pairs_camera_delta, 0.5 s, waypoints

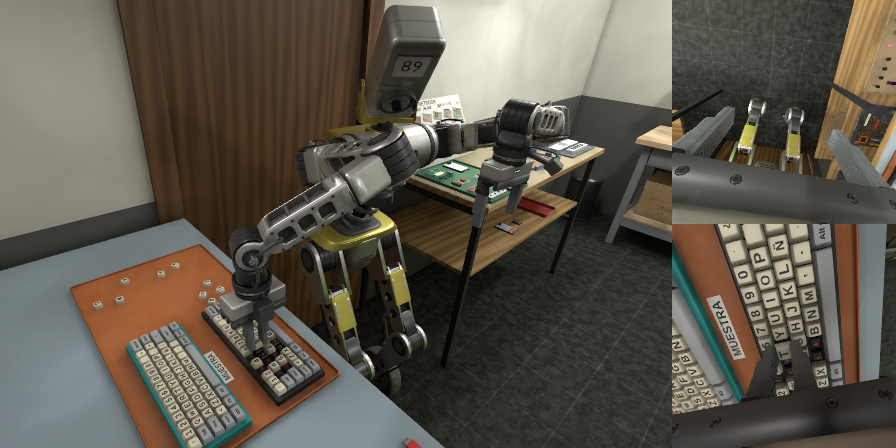R -153 224 771, -4 88 47, 75 -29 60, 17. L 342 -21 861, -4 88 47, -82 24 -52, 110. Base. Camera 619, 4 -88 -47

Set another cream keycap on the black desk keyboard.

R: position x=+0 y=+4 z=+1 rotation rx=+0.1 ry=+0.4 rz=+0.4 grip=-6 | L: position x=+0 y=+0 z=+0 | base forward=+0 left=+0 turn_left=+0.0
